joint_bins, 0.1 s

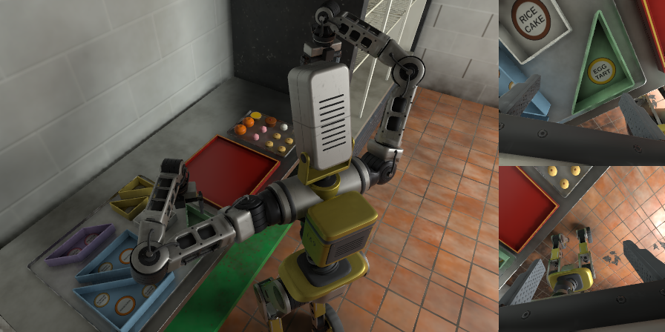R joints 164 22 -133 73 -28 109 -145, 363 -176 432, 0 0 -100, 0 -100 0, 110. L joints 64 107 -52 135 -75 94 18, 247 380 123, 0 0 -100, -23 -97 0, 110. Torso joints 418. Base. Camera -485 455 1031, 65 -28 -70, -41 -91 -1

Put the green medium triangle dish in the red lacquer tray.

128 128 128 128 128 128 128 255 127 129 125 129 126 125 127 162 128 128 128 128
